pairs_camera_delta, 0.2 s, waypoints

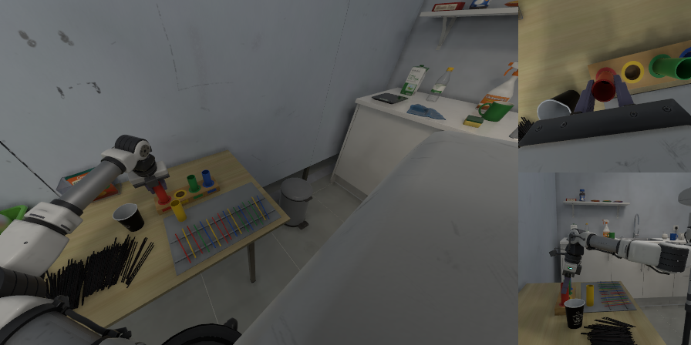R -390 62 671, -14 59 79, 85 -34 40, 33. Base. Camera 578, 0 -77 -64

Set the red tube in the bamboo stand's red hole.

position x=+0 y=+6 z=+4 rotation rx=+0.1 ry=+0.0 rz=+0.0 grip=-11 | base forward=+0 left=+0 turn_left=+0.0
